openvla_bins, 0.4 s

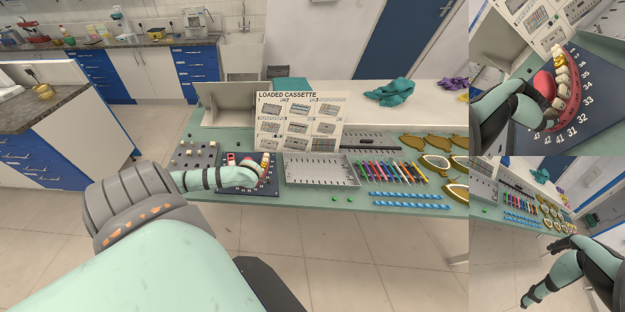R 483 247 267, 5 68 73, 78 -49 39, 81, tips 13 -10 103, 18 89 104, 3 90 105. L 61 103 716, 6 67 74, 4 73 -68, 6, tips 13 -25 104, 13 -51 105, 6 -37 53. Base. Head 52 45. Camera 1430, -5 -68 -74

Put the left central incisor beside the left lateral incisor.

128 128 128 128 128 128 255 128 128 128 128 128 128 128 128 128 128 128 128 128 128 128 47 128 135 128 128 121 128 128 128 130 128 128 128 128 128
